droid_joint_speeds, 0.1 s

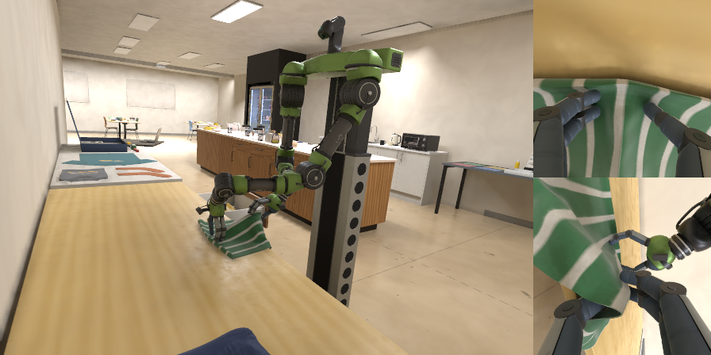R joints -59 -17 110 -28 -76 62, 413 9 888, 95 0 -31, 31 0 95, 0, tips 0 -5 141, 12 6 144, -12 7 144. L joints -16 23 67 38 -79 102, 581 9 818, 0 1 -100, -1 -100 -1, 53, tips 0 36 145, 12 -35 147, -12 -35 147. Torso joints 675. Base. Camera 1034 1042 1309, -54 -82 -21, -84 54 7

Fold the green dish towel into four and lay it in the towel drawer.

[-0.01, 0.00, 0.00, 0.00, 0.00, 0.01, 1.00, 0.000, 0.000, 0.000, 0.000, 0.000, 0.000, 0.000, 0.000, 0.000, 0.00, -0.01, 0.01, 0.00, 0.00, 0.00, 0.89, 0.000, -0.107, -0.052, 0.000, 0.087, -0.032, 0.000, 0.088, -0.032, 0.000, 0.000, 0.000, 0.00]
